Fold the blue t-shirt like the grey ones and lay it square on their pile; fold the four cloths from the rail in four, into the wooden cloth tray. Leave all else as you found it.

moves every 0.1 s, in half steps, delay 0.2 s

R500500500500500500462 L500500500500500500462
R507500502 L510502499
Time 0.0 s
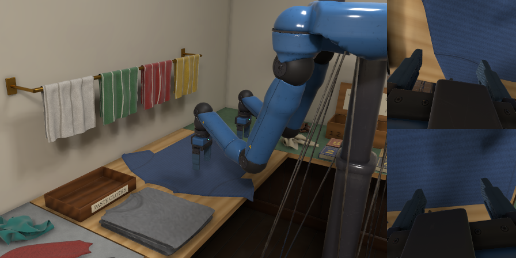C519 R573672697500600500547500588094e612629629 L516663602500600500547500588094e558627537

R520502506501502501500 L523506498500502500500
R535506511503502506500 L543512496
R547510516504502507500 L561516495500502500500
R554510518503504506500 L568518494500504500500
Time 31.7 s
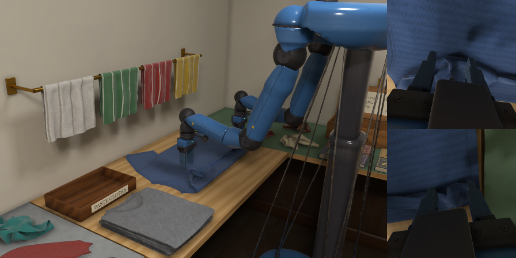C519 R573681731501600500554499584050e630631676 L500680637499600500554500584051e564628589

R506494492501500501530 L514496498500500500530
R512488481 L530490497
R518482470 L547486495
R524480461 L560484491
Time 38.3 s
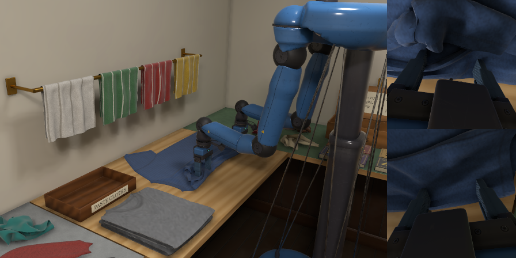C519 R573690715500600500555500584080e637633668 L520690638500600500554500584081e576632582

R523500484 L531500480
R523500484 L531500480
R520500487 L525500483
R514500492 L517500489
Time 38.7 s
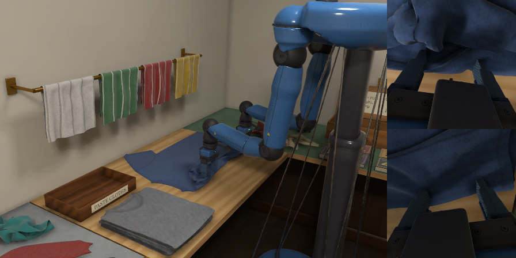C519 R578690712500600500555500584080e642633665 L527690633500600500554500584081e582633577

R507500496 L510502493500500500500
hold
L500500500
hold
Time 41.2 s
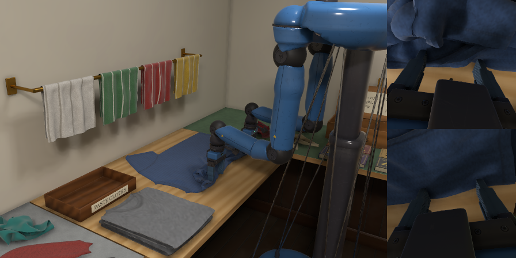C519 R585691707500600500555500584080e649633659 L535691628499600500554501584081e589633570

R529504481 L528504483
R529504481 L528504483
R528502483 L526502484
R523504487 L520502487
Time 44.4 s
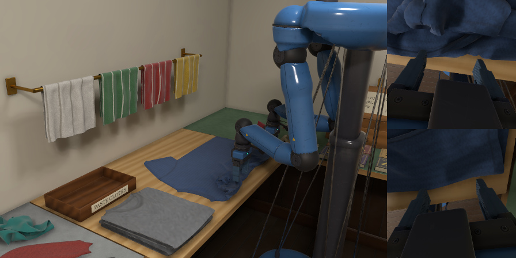C519 R610680691501600500554499584080e671628641 L560680612500600500554500584081e605629546

R481470512 L488468490
R490484507 L493484495
L499496499
hold
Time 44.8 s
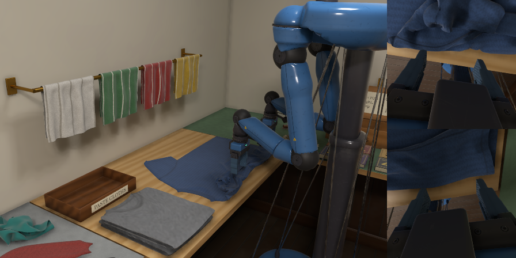C519 R605672694501600500554500584080e667630645 L557671610500600500554499584081e606629549

hold
L494502497504500504478
L489506494507500510500
L483510494509500516500
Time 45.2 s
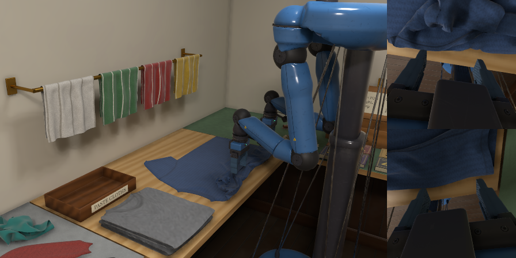C519 R606671694501600500554500584080e666630646 L557671610500600501554500584081e606629549

L480516494512502519500
L478520496512502522500
L477522499513500523500
L479524503515500522500
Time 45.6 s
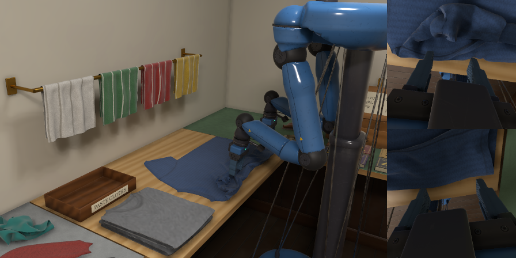C519 R606671694501600500554500584080e666630645 L553674608488599508555500584059e611627544

L479526506515500522500
L478532509513500523500
L478534512515500522500
L483530511513500518500
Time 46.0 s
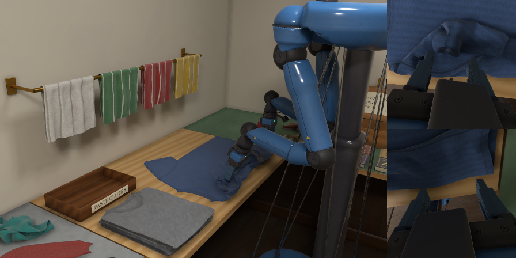C519 R606671694501600500554500584080e666630645 L548680609472594518555500584059e616623538

L488522508508500512500
L493512504504500507500
hold
hold
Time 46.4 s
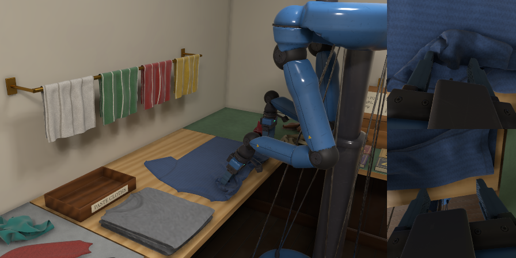C519 R606671694501600500554500584080e666630645 L544686611461589525555500584059e617622535

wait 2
L500498500500500500460
L500500500500500500460
L500500500500500500460
hold
L500500500500500500460
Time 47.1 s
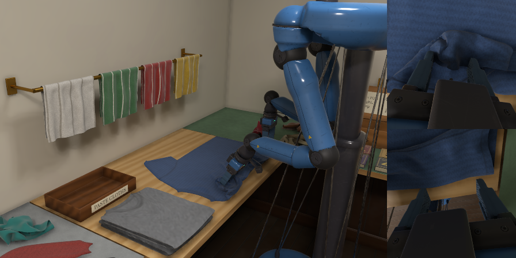C519 R606671694501600500554500584080e666630645 L544686611461588526555500584055e617621535

L500500500500500500490
L500500500500500500491
L500498500500500500495
hold
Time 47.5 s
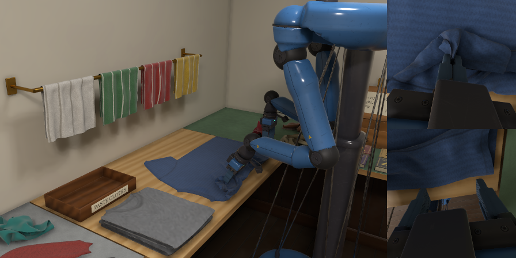C519 R606671694501600500554500584080e666630645 L544686611461588526555500584007e617621535

hold
hold
hold
hold
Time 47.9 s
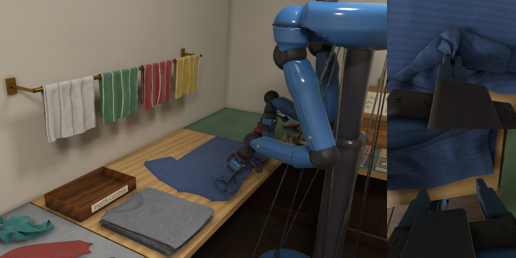C519 R606671694501600500554500584080e666630645 L544686611461588526555500584005e617621535

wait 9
L500490500497500497500
L499480501496500496500
L496468504495500491500
L493460507493500490500
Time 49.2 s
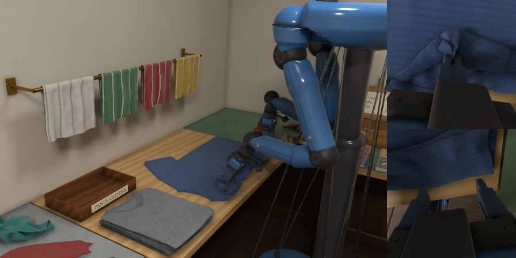C519 R606671694501600500554500584080e666630645 L544684611462589525554500584005e617622535

L490460507492500488500
L487462507492500488500
L484462506491500487500
L481464509491500484500
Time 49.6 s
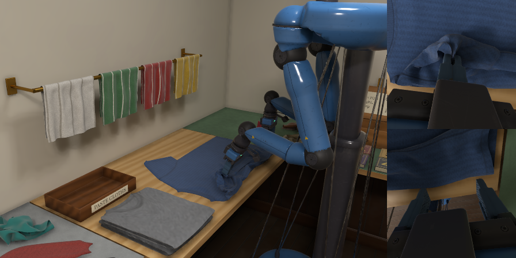C519 R606671694501600500554500584080e666630645 L542676613469593520554500584005e615624541

L477466510488500481500
L474468510488500481500
L471476513489500483500
L470486514488500484500
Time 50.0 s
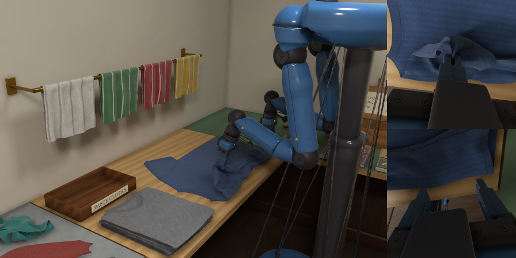C519 R606671694501600500554500584080e666630645 L538668615480597513554500584005e607630552

L467496514489500485500
L464502514492500488500
L470506512495500491500
L478506509497500494500
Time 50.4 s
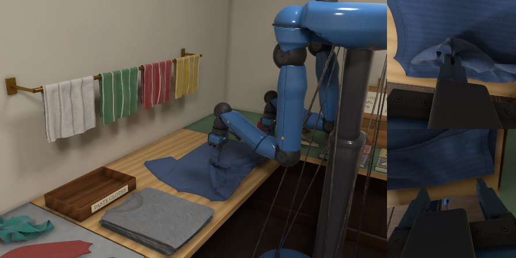C519 R606671694501600500554500584080e666630645 L531666618492600505554500584005e595633565

L488504505
hold
L500498500
hold
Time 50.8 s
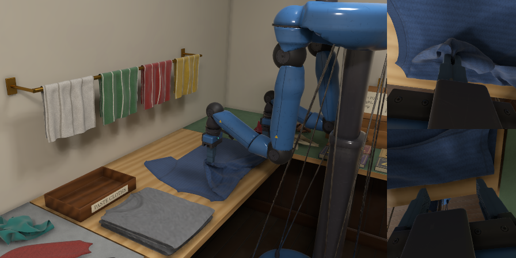C519 R605671694501600500554500584080e666630645 L527667619496600503554500584005e588633570

hold
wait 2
L501500501
hold
L500500500
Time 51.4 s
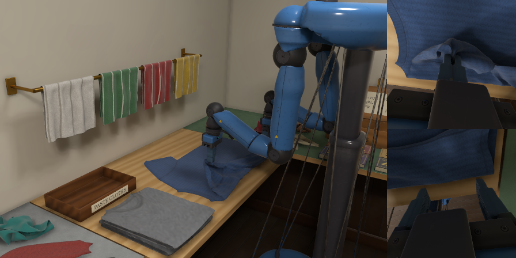C519 R606671694501600500554500584080e666630645 L527667620496600503554500584005e588633570

hold
hold
L494506503497500497500
L490512504496500496500
L487518507495500491500
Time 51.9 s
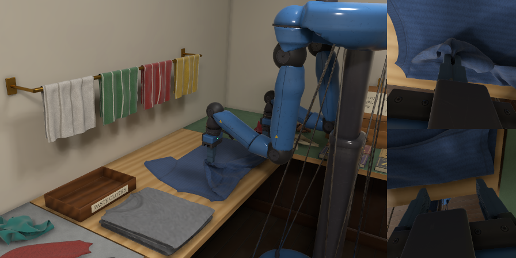C519 R606671694501600500554500584080e666630645 L527667620496600503554500584005e588633570

L483524508493500490500
L483526508493500490500
L483526508493500490500
L486526508492500488500
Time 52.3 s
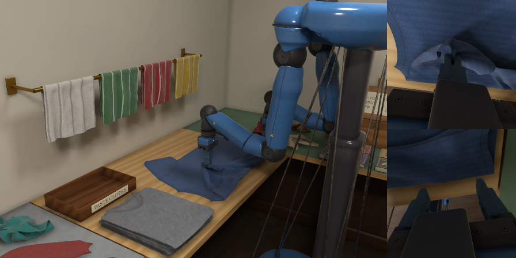C519 R606671694501600500554500584080e666630645 L523672621503600498554500584005e584633574

L487528507491500487500
L487528507492500486500
L487528507492500486500
L488530505491500487500
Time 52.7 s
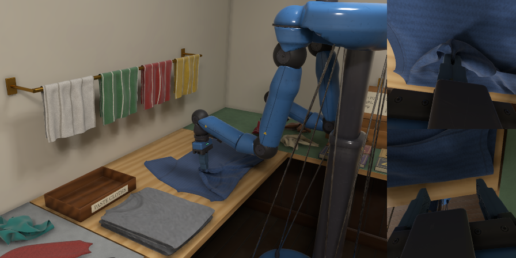C519 R606671694501600500554500584080e666630645 L520678623512599491554500584005e577632579

L491530502491500487500
L494524503492500488500
L496516501495500491500
L497508500
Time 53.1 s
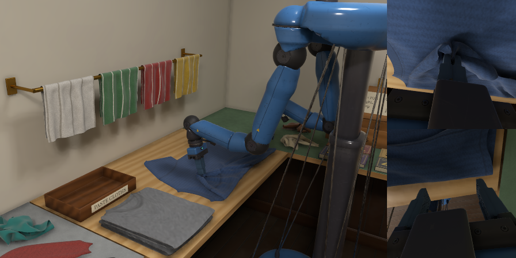C519 R606671694501600500554500584080e666630645 L518685624523596485554500584005e569630585

hold
hold
R499500499500500500460 L500500500500500500540
R499500499500500500460
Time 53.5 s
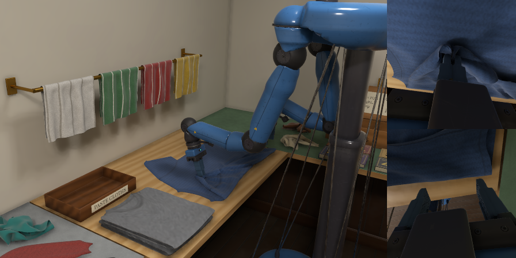C519 R606671694501600500554500584080e666630645 L517687624526595483554500584005e567629586

R500498500500500500460
hold
R500500500
hold
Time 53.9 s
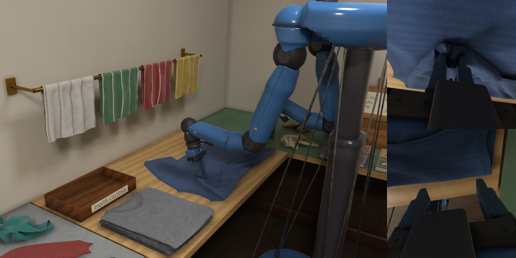C519 R605671694501600500554500584080e666630646 L517687624526595483554500584027e567629586

hold
R500500500500500500460
R500500500500500500472
hold
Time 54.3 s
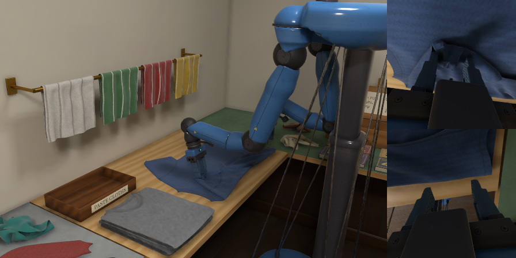C519 R605671694501600500554500584057e666630646 L517687624526595483554500584045e567629586

hold
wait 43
R499498501 L500496500
R494492508501494501500 L499488501504500504500
R487486518503490506500 L496478504508500512500
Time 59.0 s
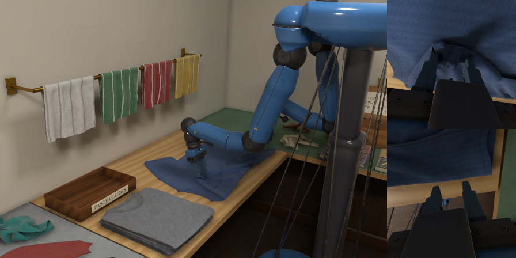C519 R605671694501600500554500584036e666630646 L517687624526595483554500584045e567629586

R478480529505484509500 L491468505512500519500
R470474536508478509500 L490458507515502522500
R469474537507476507500 L490456507513508520500
R469476537505474506500 L488458508511516517500
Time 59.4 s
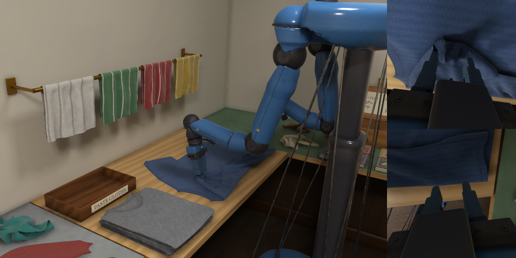C519 R602669698497600502548500588036e663631647 L516682625518598489554500584045e570630584

R469478537506472503500 L488460511508522512500
R470480536503472500500 L487462512505526509500
R470482536503472500500 L484462515504530507500
R472482534506472500500 L482462516504530507500
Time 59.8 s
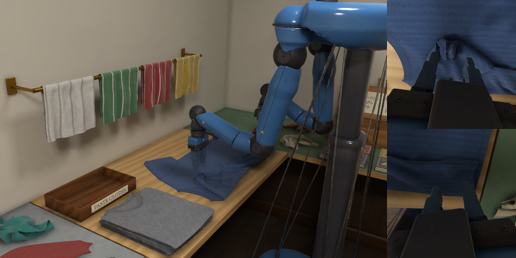C519 R596663706492600506529497596036e656633653 L514673627504600496563500578045e573631582

R472482534506470500500 L482464516502528509500
R470482533504470499500 L482466516502528509500
R470484533504472499500 L481466518505530509500
R470486533504472502500 L478470518505530509500
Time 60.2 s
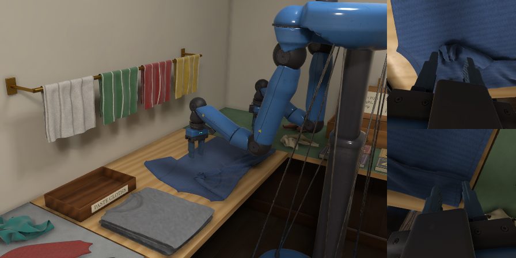C519 R589659714491599507507494600036e648633660 L510664630497600499579503562045e571631584

R469488534504472502500 L478472518504528507500
R469488534506472500500 L478474518504528507500
R469488534506470500500 L478476518504530507500
R469488534503470500500 L480480516501530507500
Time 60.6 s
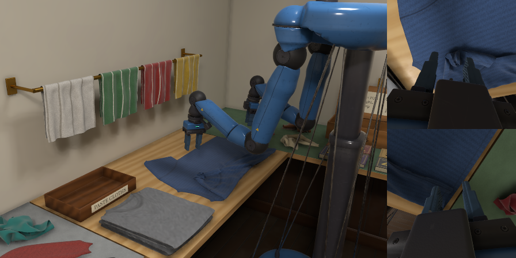C519 R582656721489599507485491598036e640633667 L506658634491600504590506543045e568630586

R469488534504472499500 L478480515500530506500
R469490534504472499500 L477482516498530504500
R469490534503472497500 L477484516497530506500
R470488533503472497500 L477484516498530507500
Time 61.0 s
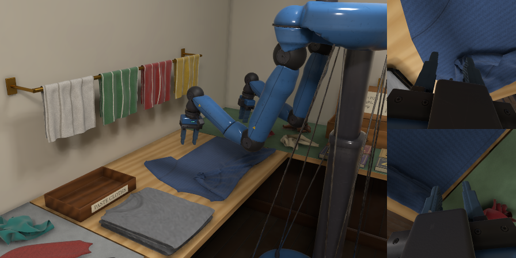C519 R575654729488599508463488592036e633632674 L501653638488599508597510521045e565628589

R470488533503472497500 L477484516498528507500
R469490531504472499500 L474484516497528506500
R468492533504472499500 L474486516497530506500
R466492534503472497500 L474488516497530506500
